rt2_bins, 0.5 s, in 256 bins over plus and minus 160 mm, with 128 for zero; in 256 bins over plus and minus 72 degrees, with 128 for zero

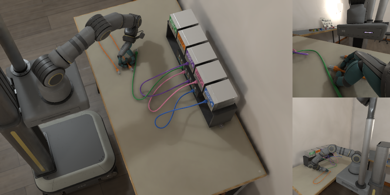R 414 68 801, 11 -71 -69, -99 -16 0, 8, tips 14 25 91, 15 54 92, 5 36 62. Base. Camera 129 -837 2351, 18 41 -89, 94 -35 2

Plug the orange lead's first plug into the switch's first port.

0 128 128 128 128 128 128 255 129 130 128 129 121 128 128 128 128 128 128 128
